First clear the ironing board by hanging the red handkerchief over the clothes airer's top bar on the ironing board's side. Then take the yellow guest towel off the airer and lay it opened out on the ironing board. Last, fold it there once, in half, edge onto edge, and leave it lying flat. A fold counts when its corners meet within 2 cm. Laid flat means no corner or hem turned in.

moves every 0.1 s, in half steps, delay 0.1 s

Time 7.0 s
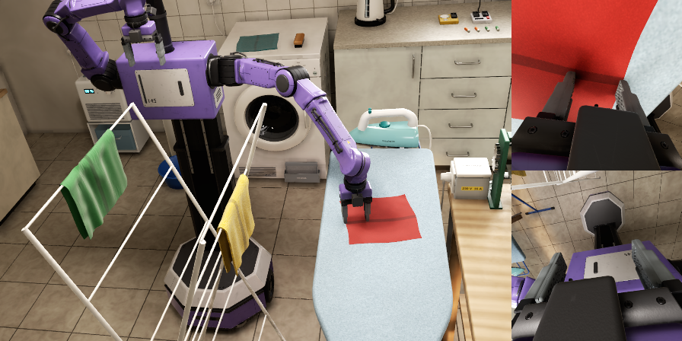C534 R395664656500600500402500518094e323630694 L548787587500600500400500498059e508688646

hold
hold
L500510500500502500490
L501508498500502500490
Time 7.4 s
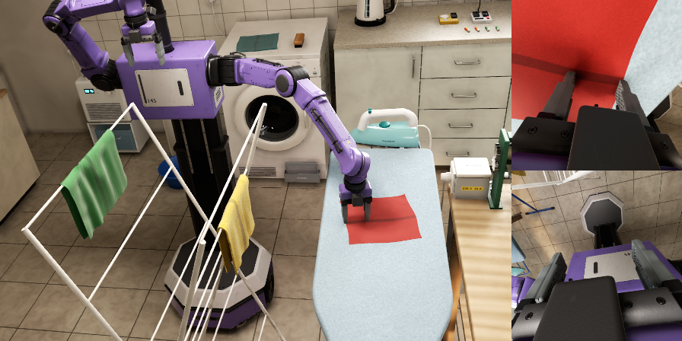C534 R395664656500600500402500518094e323630693 L548787587500600500400500498059e508688646

L501506498500500500490
L502506497500500500490
L501506498500500500490
L501506498500500500490
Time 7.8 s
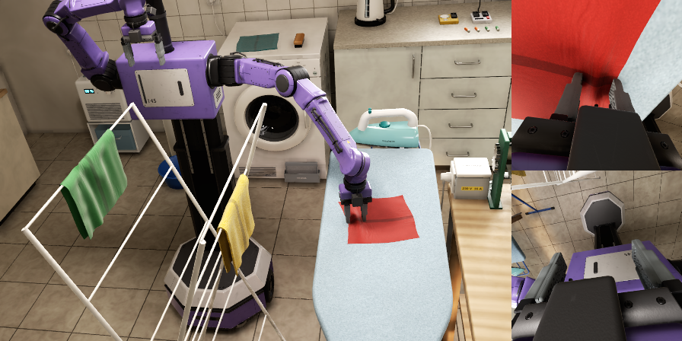C534 R395664656500600500402500518094e323630694 L548787587500600500400500498040e508688646

L502506501500500500490
L501506503500500500490
L502506504501500498490
L501506506501500498490
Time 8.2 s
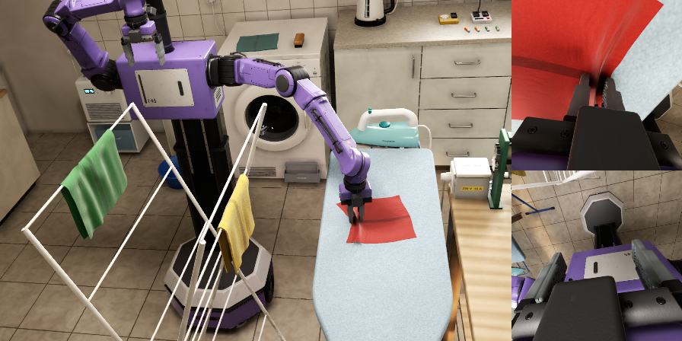C534 R395664656500600500402500518094e323630694 L548787587500600500400500499012e508688647

L502506504501500498494
L502504501500500500494
hold
L502496501
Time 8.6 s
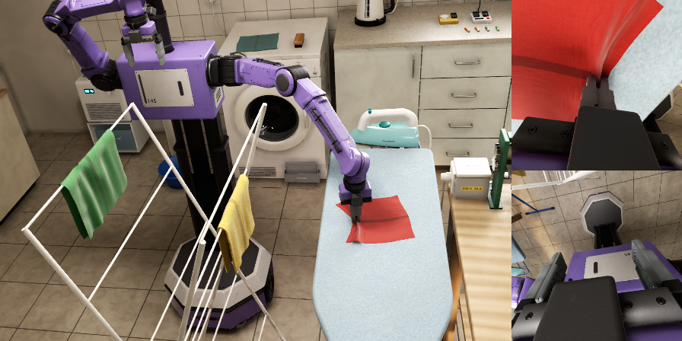C534 R395664656500600500402500518094e323630694 L548787587500600500400500499004e508687647

L502456501
L504410500502500501495
L506370499
L504356500
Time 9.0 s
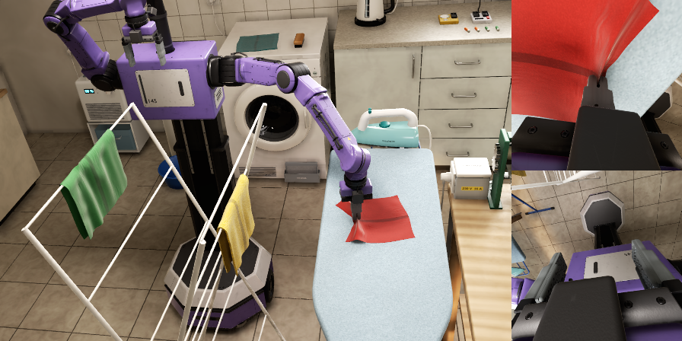C534 R395664655500600500402500518094e323630694 L549782587500600500400500499002e509683648

L504354500
L501354498500500500500
L495358497498502499500
L485358493
